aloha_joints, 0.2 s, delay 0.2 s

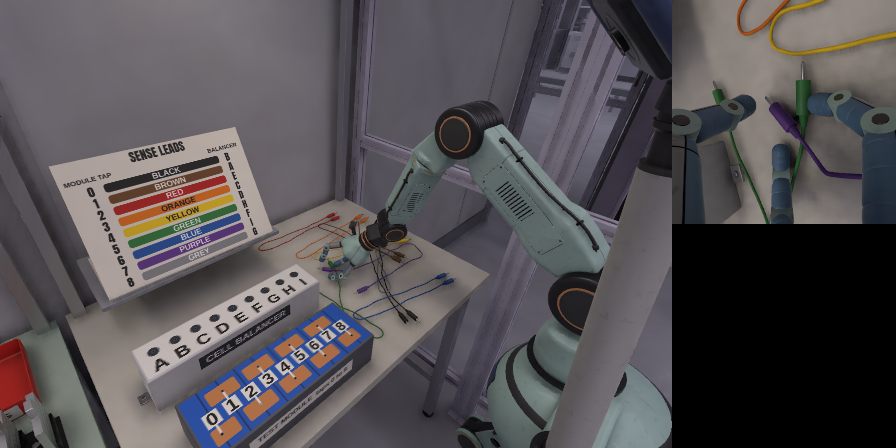R joints 3 42 109 -59 -27 -151, 588 63 22, 56 35 -75, -64 -39 -67, 52, tips 0 -35 146, 30 14 146, -30 14 146. Torso joints 279. Base. Camera -48 664 742, 60 -59 -54, -68 -73 3
[0.053, 0.737, 1.898, -1.023, -0.471, -2.638, 0.37, 0.000, -0.035, 0.146, 0.030, 0.014, 0.146, -0.030, 0.014, 0.146, 0.279, 0.000, 0.000, 0.000]

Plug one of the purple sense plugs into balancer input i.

[0.046, 0.754, 1.875, -1.028, -0.464, -2.625, 0.40, 0.000, -0.035, 0.146, 0.032, 0.019, 0.147, -0.032, 0.017, 0.147, 0.279, 0.000, 0.000, 0.000]
